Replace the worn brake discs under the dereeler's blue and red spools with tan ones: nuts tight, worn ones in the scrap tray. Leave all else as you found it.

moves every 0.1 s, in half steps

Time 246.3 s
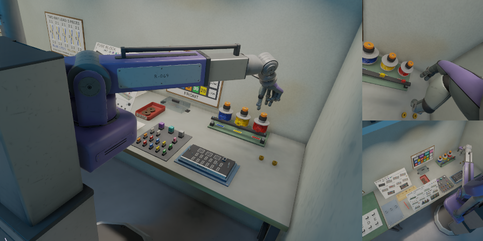C529 R599599485501600500576499565060t515510622i524585623m506585623r491531578l482532570e556551457

hold
hold
hold
hold
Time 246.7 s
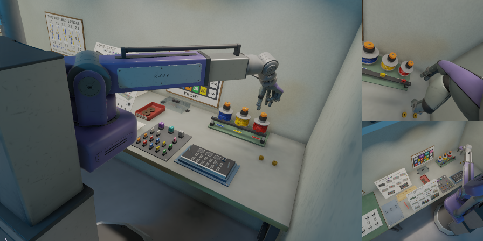C529 R599599485500600500576500565060t515510622i524585623m506585623r491531578l482532570e556551457

hold
hold
hold
hold
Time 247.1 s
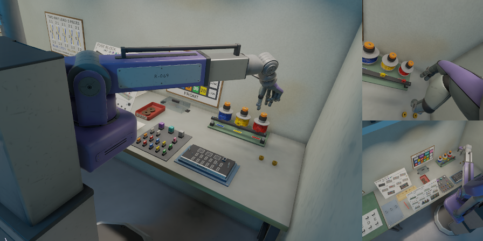C529 R599599485500600500576500565060t515510622i524585623m506585623r491531578l482532570e556551457

done
